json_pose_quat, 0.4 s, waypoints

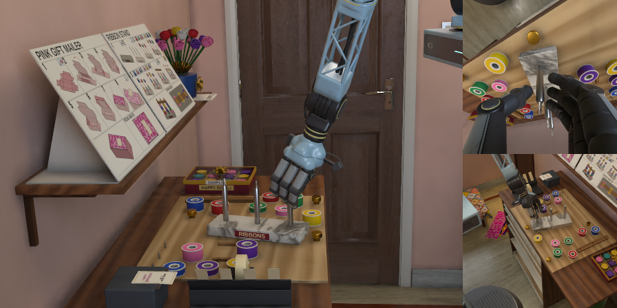R 585 64 138, 31 -23 -92, 63 77 2, 27, tips 0 -26 176, 30 24 178, 0 24 178, -30 24 178. Camera 800 1702 680, -3 -97 -25, -100 5 -4
{"arm": {"position": [0.585, 0.064, 0.138], "rotation": [0.191, 0.331, 0.922, -0.057], "gripper": 0.027, "thumb": [0.000, -0.026, 0.176], "index": [0.030, 0.024, 0.178], "middle": [0.000, 0.024, 0.178], "ring": [-0.030, 0.024, 0.178]}}

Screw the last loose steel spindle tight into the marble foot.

{"arm": {"position": [0.589, 0.062, 0.143], "rotation": [0.050, 0.154, 0.987, -0.004]}}
